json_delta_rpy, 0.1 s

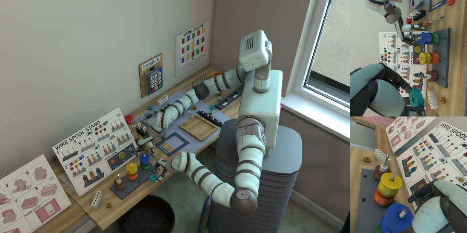R 514 161 105, -10 29 -95, 94 34 0, 44, tips 12 1 105, 12 77 106, 5 37 61. L 390 374 232, 46 39 -80, -64 76 0, 17, tips 12 -18 105, 13 -60 105, 6 -37 56. Base. Camera 62 1279 1441, 19 -72 -67, -97 -26 0

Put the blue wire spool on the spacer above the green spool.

{"right": {"position": {"x": 0.0, "y": -9.8, "z": 12.5}}, "left": {"grip": 0.03}}
